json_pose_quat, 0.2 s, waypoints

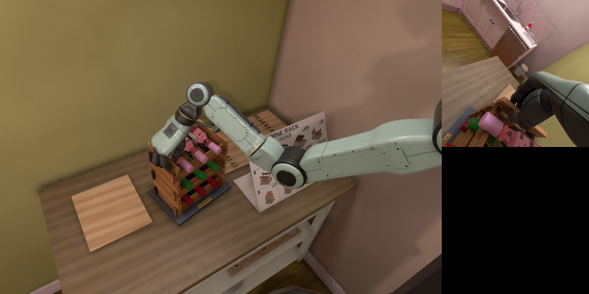R 484 521 288, 16 4 -99, -45 89 -4, 6, tips 19 42 148, 30 68 150, 8 68 150, -13 52 67. Base. Camera -182 585 1012, 68 -24 -70, -28 -96 6
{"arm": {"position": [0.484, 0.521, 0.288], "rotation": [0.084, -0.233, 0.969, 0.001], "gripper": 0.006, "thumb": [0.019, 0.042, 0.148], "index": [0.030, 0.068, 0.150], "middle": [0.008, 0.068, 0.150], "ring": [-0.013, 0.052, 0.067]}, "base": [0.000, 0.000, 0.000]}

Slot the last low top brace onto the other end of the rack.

{"arm": {"position": [0.484, 0.521, 0.287], "rotation": [0.083, -0.233, 0.969, 0.003], "gripper": 0.000, "thumb": [0.020, 0.065, 0.140], "index": [0.029, 0.056, 0.145], "middle": [0.007, 0.055, 0.144]}}
